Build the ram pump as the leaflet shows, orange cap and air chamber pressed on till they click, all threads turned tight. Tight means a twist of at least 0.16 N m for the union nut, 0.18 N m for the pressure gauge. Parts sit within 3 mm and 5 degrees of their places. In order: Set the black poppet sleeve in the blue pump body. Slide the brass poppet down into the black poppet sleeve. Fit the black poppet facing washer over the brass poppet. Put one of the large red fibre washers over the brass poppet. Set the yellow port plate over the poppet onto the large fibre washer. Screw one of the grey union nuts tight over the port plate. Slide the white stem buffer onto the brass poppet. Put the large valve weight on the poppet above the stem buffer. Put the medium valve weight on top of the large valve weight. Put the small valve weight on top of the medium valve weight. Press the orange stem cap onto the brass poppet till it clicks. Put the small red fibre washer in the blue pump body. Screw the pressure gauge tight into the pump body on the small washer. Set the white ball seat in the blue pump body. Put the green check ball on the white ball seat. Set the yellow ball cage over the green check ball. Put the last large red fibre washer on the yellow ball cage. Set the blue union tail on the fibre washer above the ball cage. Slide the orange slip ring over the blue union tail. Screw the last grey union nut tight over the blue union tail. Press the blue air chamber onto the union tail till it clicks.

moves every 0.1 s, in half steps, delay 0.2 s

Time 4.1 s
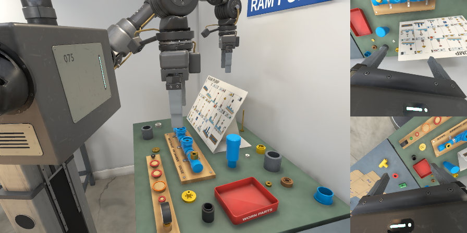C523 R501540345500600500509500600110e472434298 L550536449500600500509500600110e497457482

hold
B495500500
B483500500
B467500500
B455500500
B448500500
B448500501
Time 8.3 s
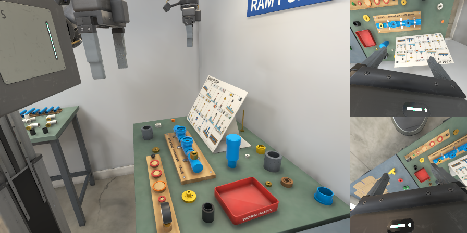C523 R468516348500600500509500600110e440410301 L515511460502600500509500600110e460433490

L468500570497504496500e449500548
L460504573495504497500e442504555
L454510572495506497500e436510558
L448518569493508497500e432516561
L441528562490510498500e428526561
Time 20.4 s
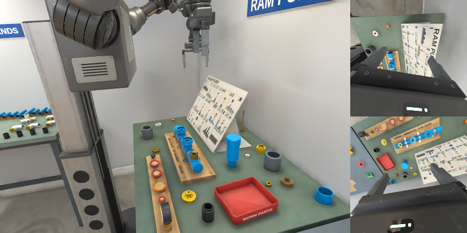C523 R521516420500600500488500599110e502410368 L526542521500600500600500496110e490450565

R511520468500504500460e531524467 L532500487500496500460
R524542448500520500460e551542452 L559500477500492500460
R535560436500538500460e561556448 L580502468500488500460
R534574430500550500460e568570443 L592506466500484500460
R530580433500558500463e568578439 L596508465500482500460
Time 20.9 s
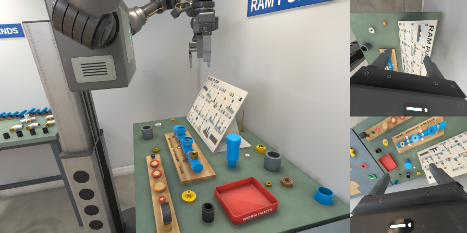C523 R524522413500600500497500600098e508415362 L533542518500600500600500500077e495450562

R524584434500564500500e565590435 L596510467500480498470
R520584434500566500500e557598433 L592514468500480498500
R514584435500568498500e547598434 L586518469500482498500
R510586434500570498500e537600436 L577522472500486500500
R506588434500570500500e527600435 L554522480500492500500
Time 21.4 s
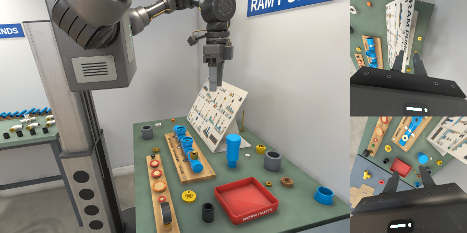C523 R530543395499600500549500587053e524436345 L558545509500600500599500516025e509453545

R500588435500572500500e516600435 L533520489
R494588436498572500500e508600436 L514512496500498498500
R491586439498572500500e500602435
R487588439500572498500e490600435
R484588438500570498500e480594436
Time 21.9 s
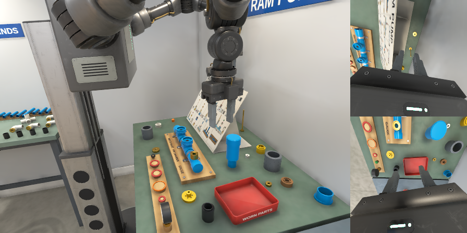C523 R531566378499600500592501540053e530462328 L568550505500600500598500522025e517458534

R480588438500568500500e470596436
R477588439500566500500
R471588440500564498500
R467584444500558498500e453572446
R464580449500552500500e448574449
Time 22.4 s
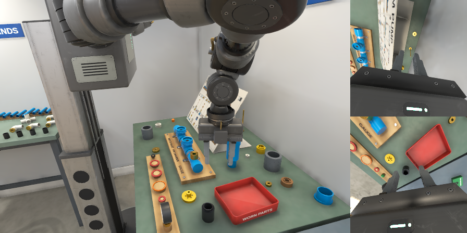C523 R526589362499600500598501479053e525487312 L568550505500600500598500522025e517458534

R464574453500542500500e451560457
R475558465500524500500
R483538480
R491518493
R498506498500500498500
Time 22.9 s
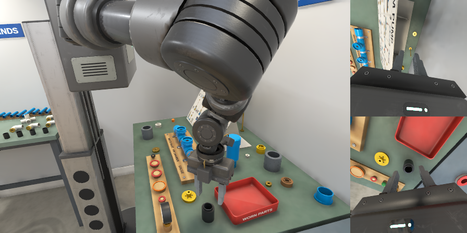C523 R518608351499600500584501446053e513503301 L568549505500600500598500522025e517458535

R500500500
hold
hold
hold
R500512500 L507512491
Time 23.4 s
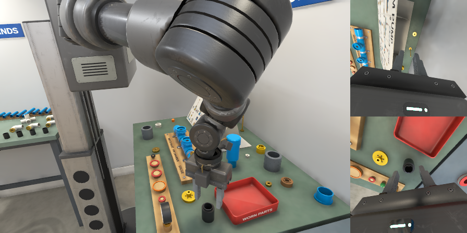C523 R517609350500600500584500446053e512504300 L568550505500600500598500522025e517458534

R498526500 L515526478
R498538498 L523548462502500500500
R500544498 L531568453
R502538498 L533582449
R500528500500500500479 L533588449
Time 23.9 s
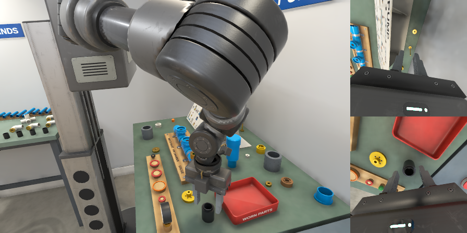C523 R517615350500600500584500446053e512507301 L571556500500600500598500522025e520462530

L531590451
R498502502 L529590453
L526586458
R500500500 L525580462
L518562473
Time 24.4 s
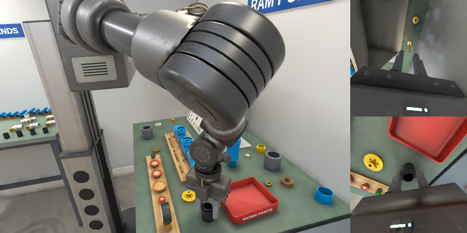C523 R517620350500600500584500446035e512511302 L579579487500600500598500522025e528481513

R500498500500500500497 L510540484e500546472
R498484502 L503520495
R498466510
R494450537e525478516
R489446562e549478541
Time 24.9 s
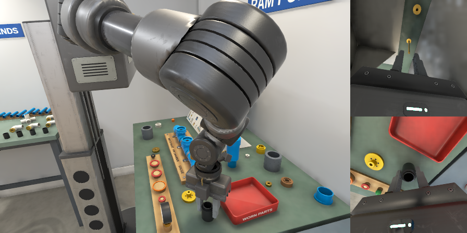C523 R517618350500600500584500446035e512510302 L583591482500600500598500522025e529495502

R488448583e567484567
R486452593e574490588
R485458599e576492604
R483462602e574492616
R483464604e570486629
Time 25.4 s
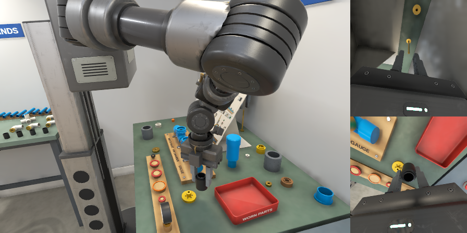C523 R514605369500600500584500446035e525506314 L583591482500600500598500522025e529495502

R481466602e561482632
R481466604e549480636 L500498500
R481468604e537480634
R483470604e526478630
R483474602e515474625
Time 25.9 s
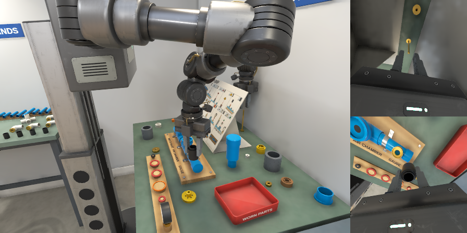C523 R510596395500600500584500447035e541502346 L583591482500600500598500522025e529495502

R481474604e506456633
R481476604e497456626
R482478606e487468615
R482480606e483480602
R483482604e478482594
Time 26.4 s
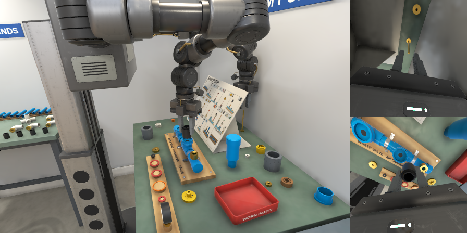C523 R506589422500600500584500446035e544494381 L583591482500600500598500522025e529495502

R483486602
R483492602502498500500
R484502592
R490514564
R495518535
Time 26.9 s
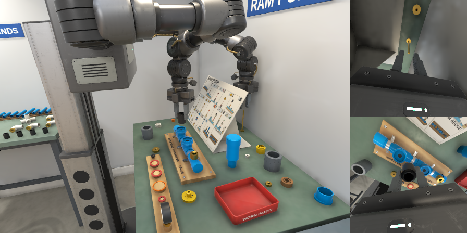C523 R502586449500600500585500447035e538490406 L583591482500600500598500522025e529495502

R498514514
hold
hold
hold
hold
